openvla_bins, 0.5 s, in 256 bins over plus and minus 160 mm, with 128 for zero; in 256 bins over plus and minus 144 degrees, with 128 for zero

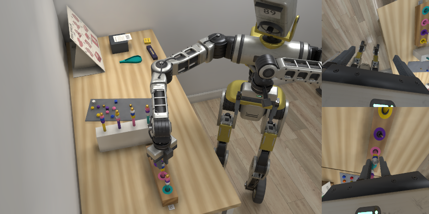R 6 221 1178, 2 72 69, 75 -47 46, 23. L 333 25 1082, 2 72 69, -96 -18 21, 110. Base. Camera 1113, -2 -72 -69

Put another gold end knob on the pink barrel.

116 71 91 128 128 128 54 128 128 128 128 128 128 255 128 128 128
